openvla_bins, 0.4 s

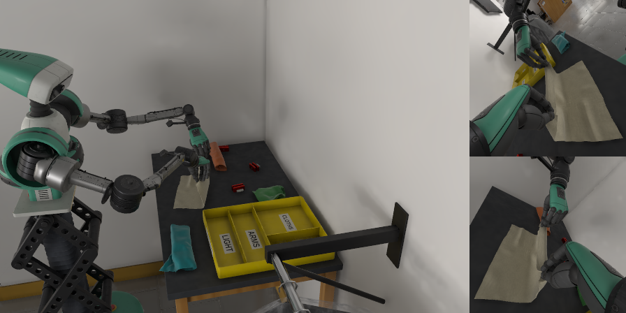R -156 90 1858, 6 82 57, 31 -56 77, 0, tips 14 40 125, 21 52 126, 4 52 126, -13 47 122, -28 49 109. L -160 9 2027, 17 89 43, -28 -37 88, 0, tips 18 -46 123, 21 -55 125, 4 -49 126, -12 -47 122, -27 -49 109. Base. Camera 1069, -3 -88 -47

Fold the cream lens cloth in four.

136 134 130 125 123 125 0 128 128 128 128 128 128 128 128 128 128 128 128 128 128 128 139 128 128 126 129 127 0 128 128 128 128 128 128 128 128 128 128 128 128 128 128 128 128 128 128
